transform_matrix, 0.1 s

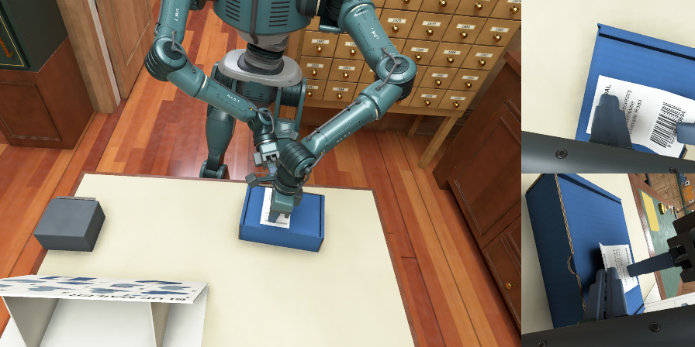R 457 152 90, 78 42 -46, 50 2 86, 0. L 547 155 85, 8 -13 -99, -100 -7 -7, 0. Base. Camera 1065 163 809, -67 -7 -74, -19 98 8
right matrix: -0.377 0.504 0.777 0.457 0.905 0.024 0.424 0.152 0.195 0.864 -0.465 0.090; gripper: 0.000
left matrix: 0.062 -0.995 0.076 0.547 -0.988 -0.071 -0.134 0.155 0.138 -0.067 -0.988 0.085; gripper: 0.000
base: 0.000 0.000 0.000

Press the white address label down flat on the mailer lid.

right matrix: -0.377 0.504 0.777 0.458 0.905 0.022 0.424 0.152 0.196 0.864 -0.464 0.091; gripper: 0.015
left matrix: 0.062 -0.995 0.074 0.547 -0.988 -0.071 -0.135 0.155 0.139 -0.065 -0.988 0.079
